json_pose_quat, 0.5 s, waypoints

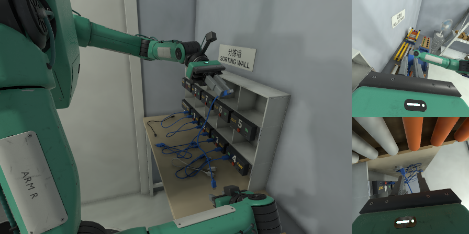R 513 -258 111, 5 82 -57, -100 7 1, 38. L 530 -190 448, 13 -90 -42, -99 -14 0, 15. Base. Camera 216 -633 605, 33 85 -42, 93 -36 1
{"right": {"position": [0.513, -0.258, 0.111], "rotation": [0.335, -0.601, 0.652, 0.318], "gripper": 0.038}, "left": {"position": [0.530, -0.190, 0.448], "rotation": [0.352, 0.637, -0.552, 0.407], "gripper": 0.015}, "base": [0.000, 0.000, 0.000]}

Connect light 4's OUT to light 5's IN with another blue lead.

{"right": {"position": [0.516, -0.212, 0.105], "rotation": [0.335, -0.602, 0.652, 0.318]}, "left": {"position": [0.530, -0.191, 0.465], "rotation": [0.352, 0.636, -0.553, 0.407], "gripper": 0.000}}
